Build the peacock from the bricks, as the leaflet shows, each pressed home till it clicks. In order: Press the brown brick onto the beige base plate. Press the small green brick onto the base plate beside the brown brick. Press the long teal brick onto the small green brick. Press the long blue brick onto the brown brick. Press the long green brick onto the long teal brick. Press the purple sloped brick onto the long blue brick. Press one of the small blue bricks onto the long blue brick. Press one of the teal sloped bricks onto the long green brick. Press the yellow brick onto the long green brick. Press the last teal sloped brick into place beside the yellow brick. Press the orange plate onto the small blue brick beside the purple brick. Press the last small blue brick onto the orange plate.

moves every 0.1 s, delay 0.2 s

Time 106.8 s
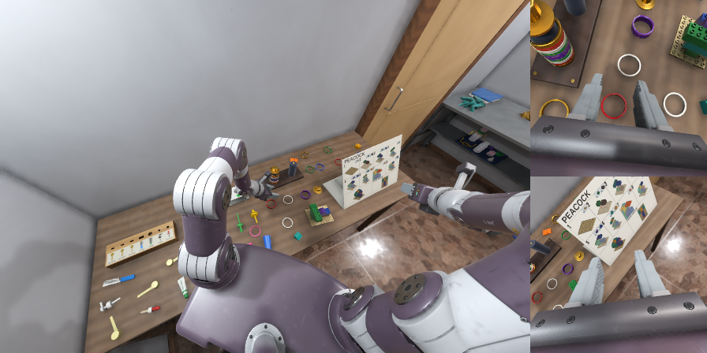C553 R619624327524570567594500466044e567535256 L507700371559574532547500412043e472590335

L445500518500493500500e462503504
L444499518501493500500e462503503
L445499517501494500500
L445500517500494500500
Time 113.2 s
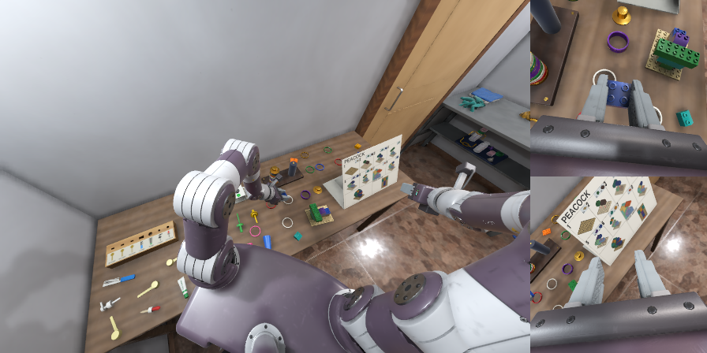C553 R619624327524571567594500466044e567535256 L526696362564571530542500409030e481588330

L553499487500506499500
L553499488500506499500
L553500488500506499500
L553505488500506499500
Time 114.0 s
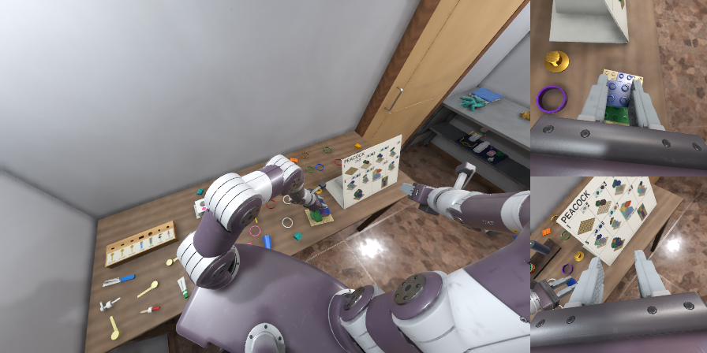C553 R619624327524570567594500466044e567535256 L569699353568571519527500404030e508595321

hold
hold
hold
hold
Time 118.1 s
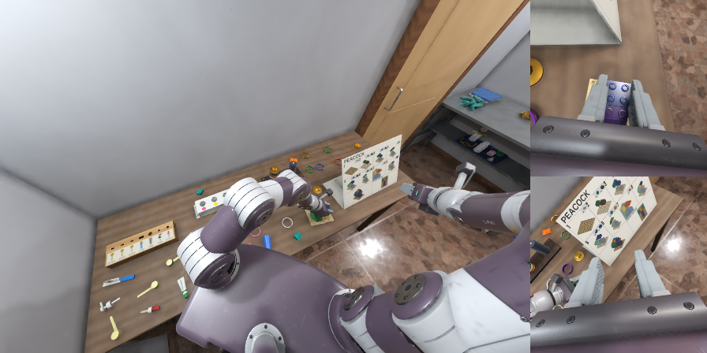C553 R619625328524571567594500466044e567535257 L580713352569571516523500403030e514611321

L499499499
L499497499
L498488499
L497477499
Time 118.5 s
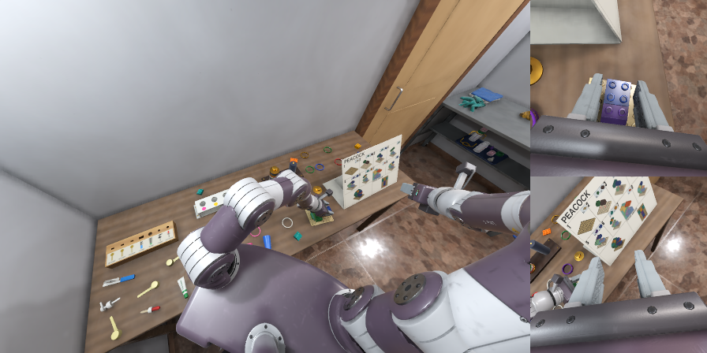C553 R619624327524570567594500466044e567535256 L580713352569571516523500403043e514611321

L492471498
L487472496
L490482497
L496493499
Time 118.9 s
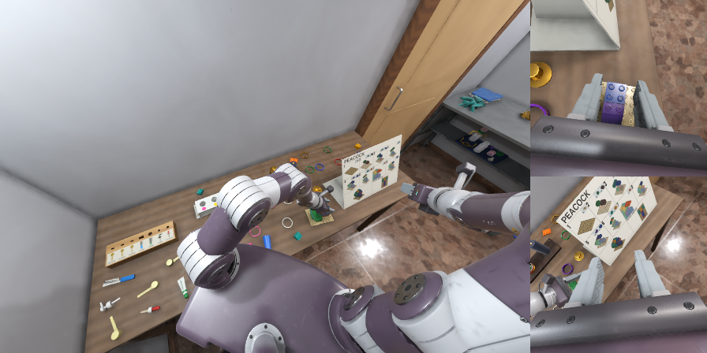C553 R619624327524570567594500466044e566535256 L578703351569571516523500403043e513603320

hold
hold
hold
Le497502498
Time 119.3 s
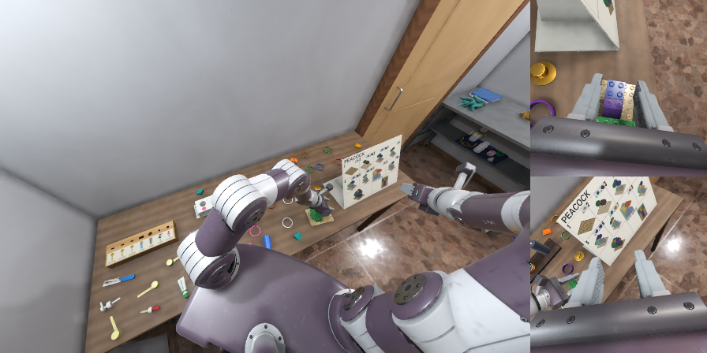C553 R619624327524571567594500466044e567535256 L576701351569571516523500403043e511598320

Le492507493
Le488510490
Re499501499 Le488511489
Le488512489
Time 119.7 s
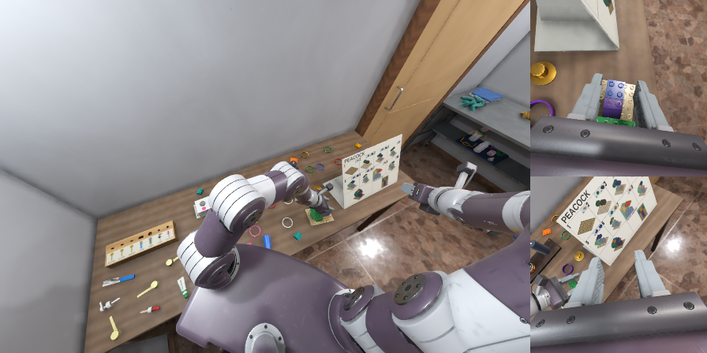C553 R619624327524571567594500466044e566535256 L576700351569571516523500403043e510599318

Re502497502 Le488512489
Le489513490
L499499499e489513490
L498491499500497500500e490504489
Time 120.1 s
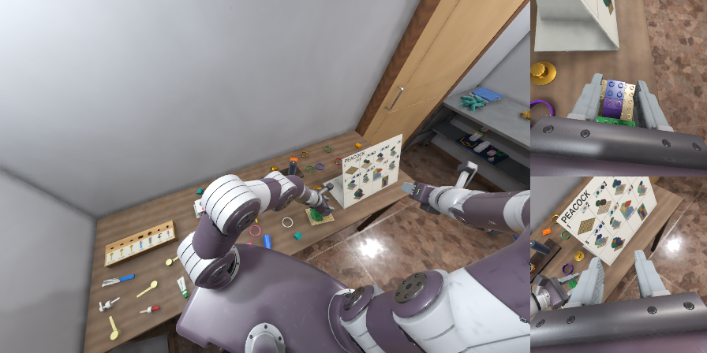C553 R619624327524570567594500466044e566535256 L576700351569571516523500403043e505604314

L499473501499492500500e492485487
L498459501499487500500e493470484
L498450501499483500500e493462481
Re502499502 L496446502499481500500e493459481
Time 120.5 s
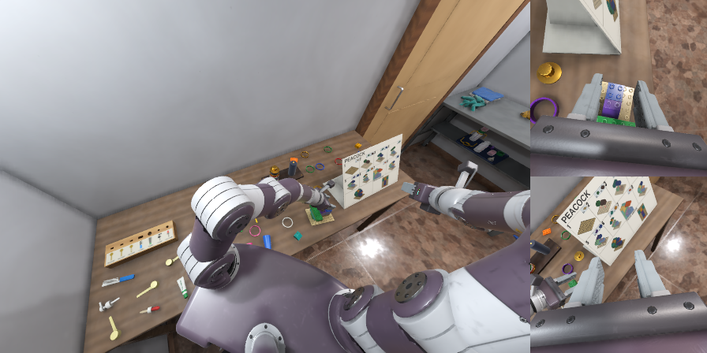C553 R619624327524571567594500466044e566535256 L576692351567571521531500405043e500604308

L492444503499481500500
L484447504499481500500
L473452506499481500500
L460462508498480500500
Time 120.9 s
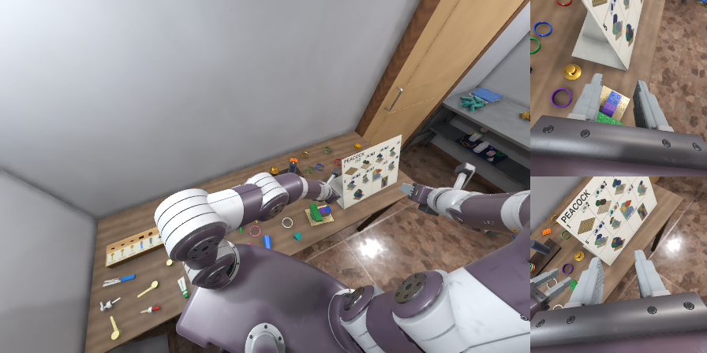C553 R619625328524571567594500466044e567535257 L574670353559571538556499417043e496588300

Re500501500 L450476510498480501500e476475487
Re499501500 L446488511499481501500e482474493
Re499501499 L450496510499483501500e490473499
Re499502499 L452499509499484501500e494475502
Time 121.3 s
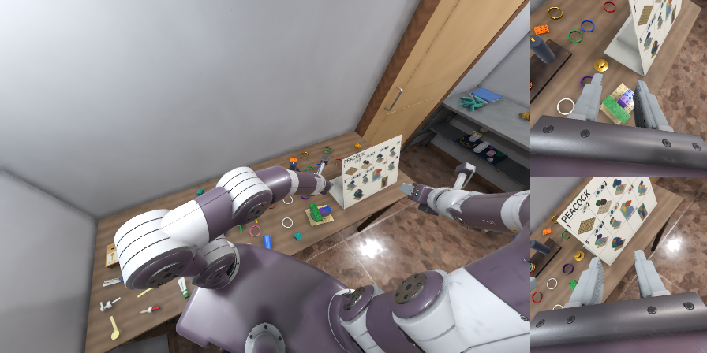C553 R619625328524571567594500466044e567535257 L557656357546572552577497436043e487575294

Re499502499 L448500510499483501500e494477503
Re499502499 L443501511499481500500e493479504
Re499502499 L440501511499480500500e492482505
Re499502499 L439501511499480501500e492484505
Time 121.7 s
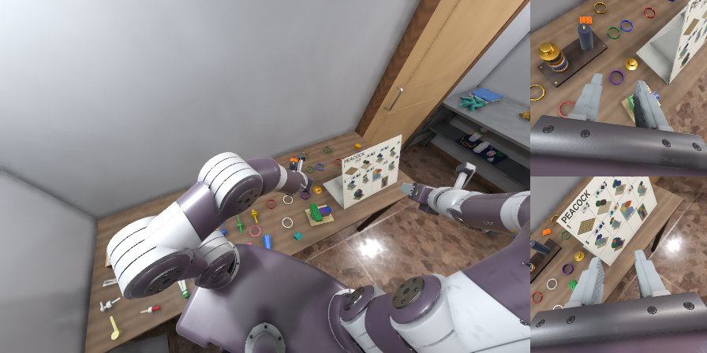C553 R619624328524570567594500466044e566536256 L535655362532572561590497457043e482564293

Re499502499 L438501510499480501500e493485507
Re499502499 L438501510499480501500e494486510
L438501510498480501500e493488511
L439501510498480501500
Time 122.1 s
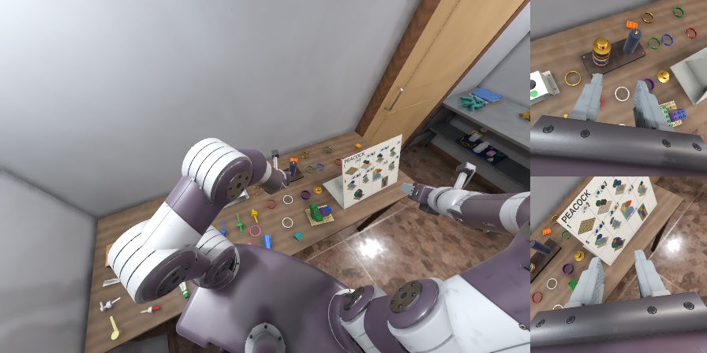C553 R619624328524570567594500466044e566536256 L510655367514573567599495484043e478558295

L439502509499480501500
L439503508499480502500
L439507508499479502500
L441511508499479501500
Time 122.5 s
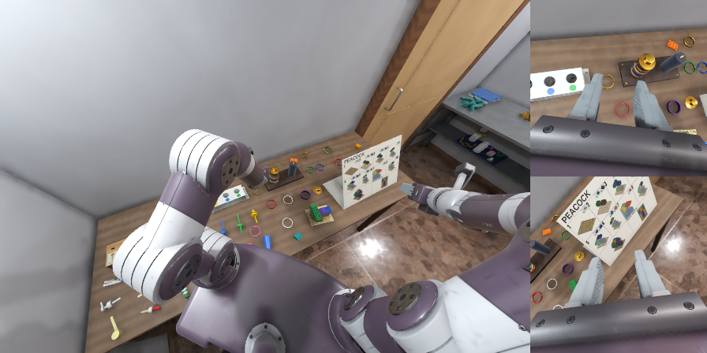C553 R619625328524570567594500466044e566537256 L485656372495574567599495513043e473555298

L443518508499480501500
L446524508499480501500
L450530508499480501500
L453535507499480500500
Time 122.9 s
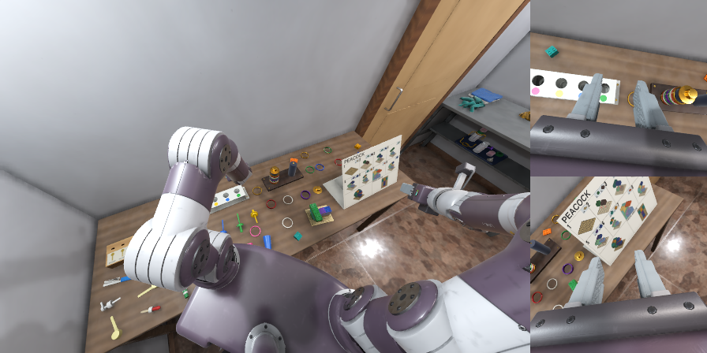C553 R619625328524570567594500466044e566537256 L461662376475575562591496541043e469558305

L456538507499480500500
L459540506498480501500
L460541506499480501500
L460542506499481500500
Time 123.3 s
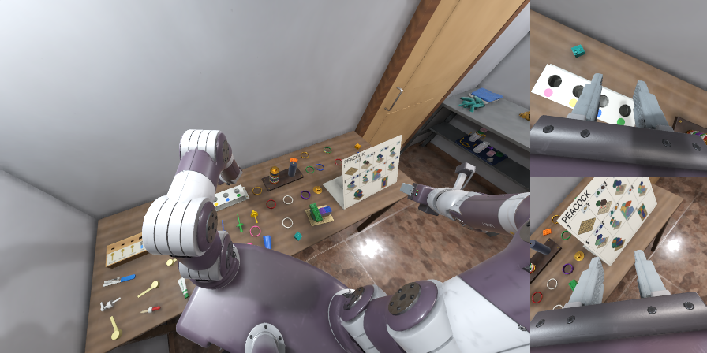C553 R619625328524570567594500466044e566537256 L444676380461576552578497563043e465570318

L460541505499481500500
L461541505499481500500
L462541505499481500500
L463540504499481500500
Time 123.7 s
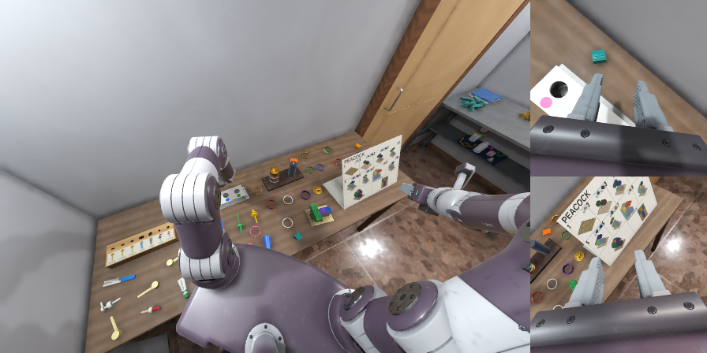C553 R619625327524570567594500466044e566537256 L424696384446576535553498585043e459586332

L470532503499484500500
L479523501500489500500
L489512500500495500500
hold
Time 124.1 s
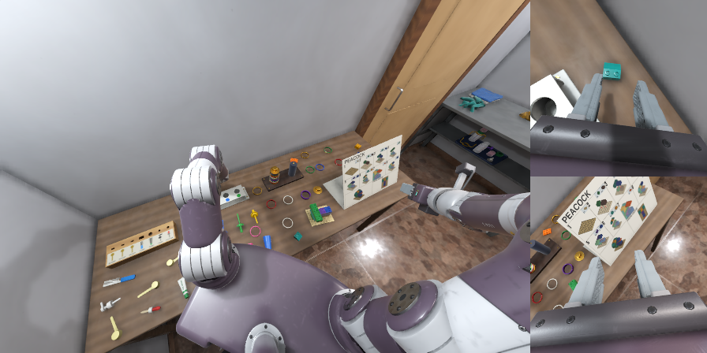C553 R619625327524570567594500466044e567537255 L410711386439577520530500595043e452604342

L500500498
hold
hold
hold
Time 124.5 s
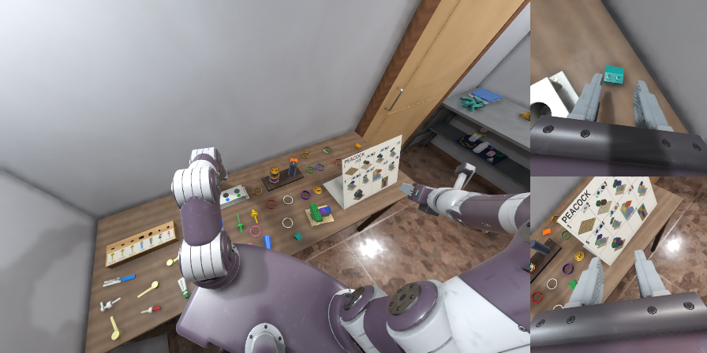C553 R619625327524570567594500466044e566537256 L409713386439577518528500596043e450608343

L490504500500499500500
L481510501500498500500
L478513501500498500500
L479513501
L488514500500499501500
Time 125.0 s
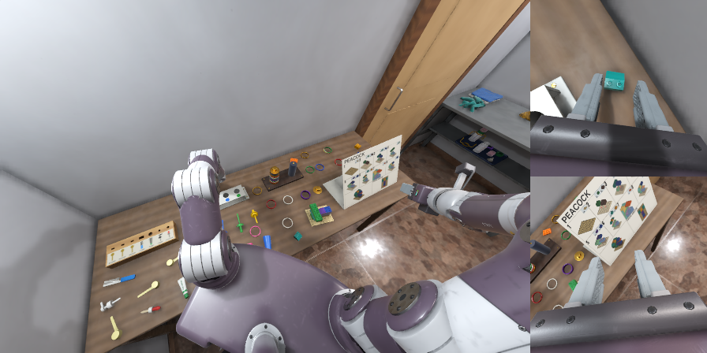C553 R619625327524570567594500466044e566537256 L404716387438577517527500596043e448611344

L496515500
L501511500
L501506499
hold
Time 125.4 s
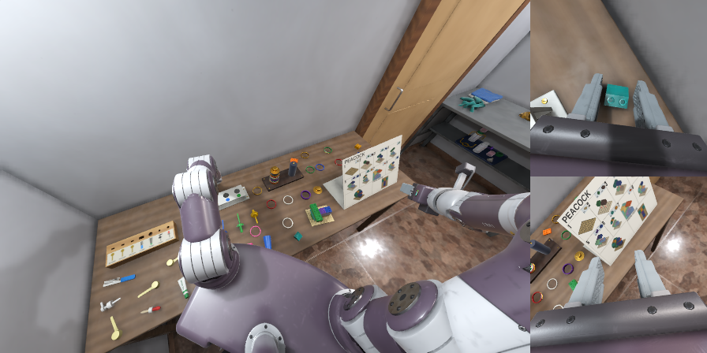C553 R619625327524570567594500466044e567537255 L399722388437576516525500597043e445618344

L500500499
hold
L501499499500500500460
L501499499500500500460
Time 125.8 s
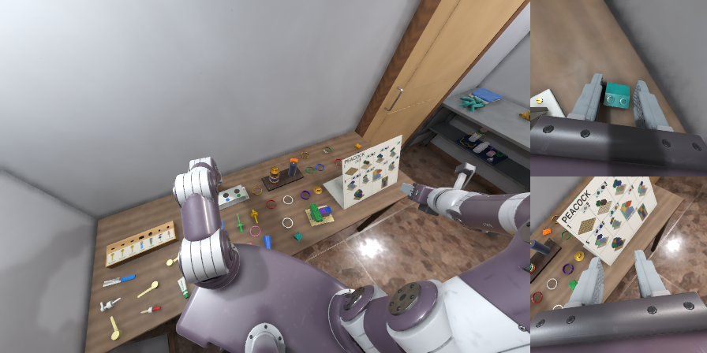C553 R619625327524570567594500466044e566537255 L399724388437576516525500597043e445620344

L500499499500500500469
hold
hold
hold
hold
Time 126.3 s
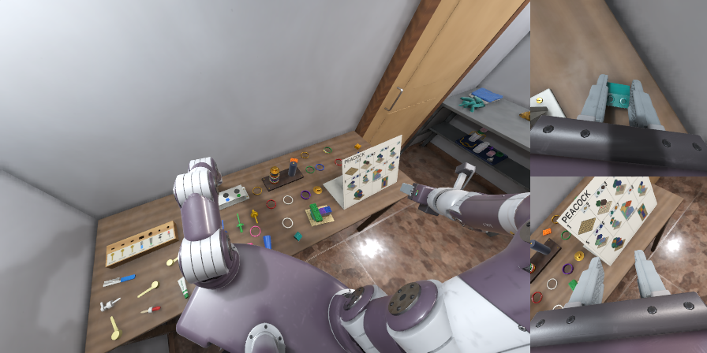C553 R619625327524570567594500466044e566537255 L399724388437576516525501597030e445620344

hold
hold
hold
L501499498
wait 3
L502483499
L505467498500501500500
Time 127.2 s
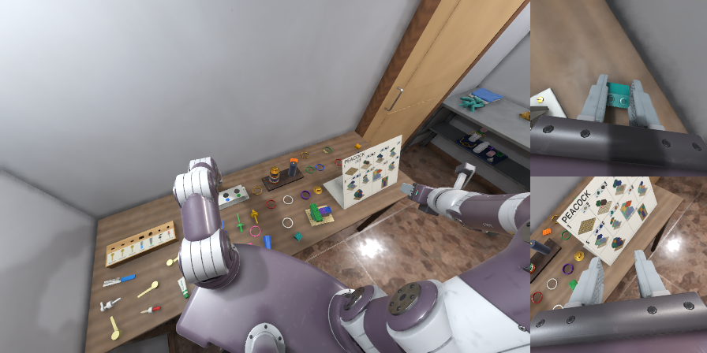C553 R619625327524570567594500466044e566537255 L399724387437576516525500597030e445620344

L517460495500504500500
L531461492500507500500
L541467489500509500500
L547474488499509500500
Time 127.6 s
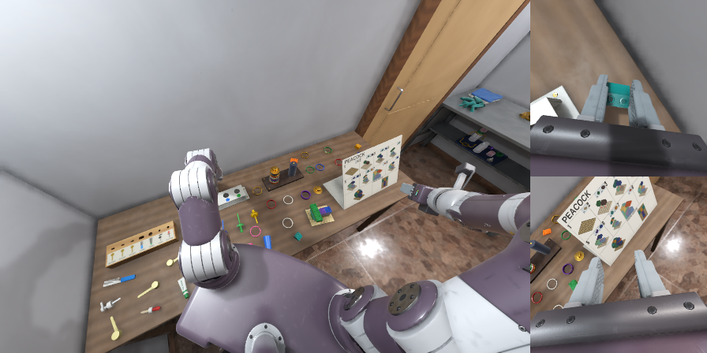C553 R619625327524570567594500466044e567537255 L404711386438576519529500596030e447609343

L550481488499510500500
L551487488500510499500
L553492487500510499500
L554495486499510500500
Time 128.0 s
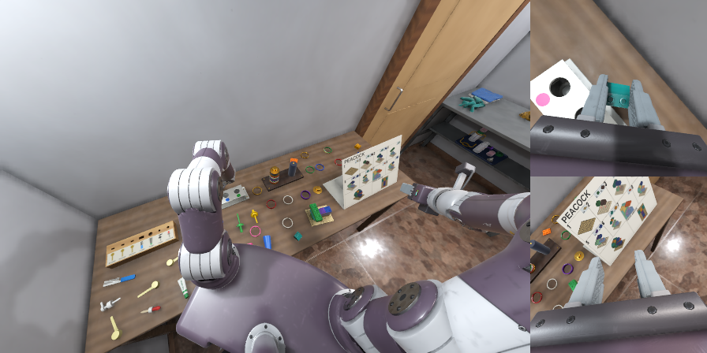C553 R619625327524570567594500466044e566537256 L424701382441576528543500590030e458595338

L554497486499510500500
L554498487500510499500
L553499487500510499500
L553500486500510499500
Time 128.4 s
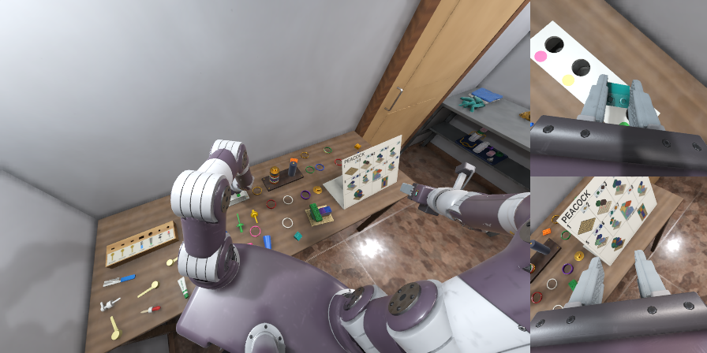C553 R619625327524570567594500466044e566537256 L447699376446576536556500583030e472590333

L555501486500510500500
L555500486500510500500
L554500486499510499500
L554500487499510499500
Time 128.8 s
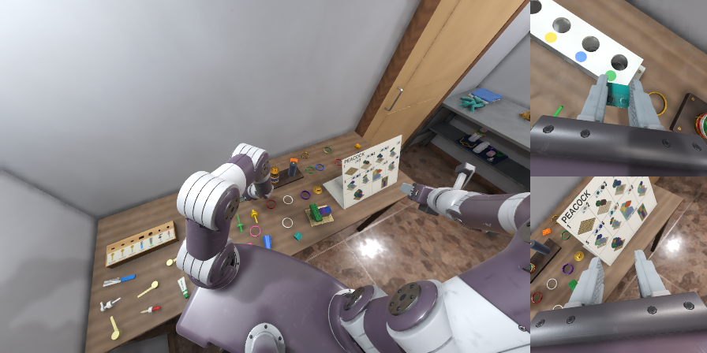C553 R619625327524570567594500466044e566537256 L470699371452576544568500574030e487589327

L554500487500511499500
L554500486500511499500
L555500486499510499500
L555500486499510500500
